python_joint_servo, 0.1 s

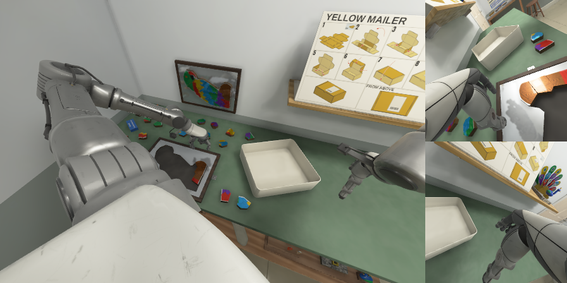R joints 79 41 -64 113 -127 93 -97, 561 -24 274, 0 0 -100, 100 0 0, 104, tips 9 -10 133, 25 112 135, 7 113 135, -11 113 131. L joints -23 93 -15 119 94 -22 -30, 395 508 70, 0 2 -100, -76 65 1, 40, tips 12 -13 134, 16 -90 136, 7 -47 80, -11 -43 71. Torso joints 790. Base. Head 50 47. Camera 105 63 688, 44 52 -73, 77 -64 0
right.servo_j([1.379, 0.720, -1.114, 1.966, -2.220, 1.623, -1.692])
right.gripper.move(0.104)
right.move_thumb(0.009, -0.010, 0.133)
right.move_index(0.025, 0.112, 0.135)
right.move_middle(0.007, 0.113, 0.135)
right.move_ring(-0.011, 0.113, 0.131)
left.servo_j([-0.396, 1.618, -0.265, 2.078, 1.635, -0.376, -0.524])
left.gripper.move(0.040)
left.move_thumb(0.012, -0.013, 0.134)
left.move_index(0.016, -0.090, 0.136)
left.move_middle(0.007, -0.047, 0.080)
left.move_ring(-0.011, -0.043, 0.071)
torso.move(0.790)
base.move(0.000, 0.000, 0.000)
head.move(0.872, 0.821)

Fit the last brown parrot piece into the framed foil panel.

right.servo_j([1.382, 0.721, -1.112, 1.968, -2.216, 1.626, -1.691])
left.servo_j([-0.470, 1.529, -0.179, 2.024, 1.151, -0.371, 0.101])
left.gripper.move(0.038)
left.move_thumb(0.012, -0.012, 0.134)
left.move_index(0.016, -0.089, 0.136)
left.move_middle(0.006, -0.047, 0.080)
left.move_ring(-0.011, -0.043, 0.072)
torso.move(0.788)
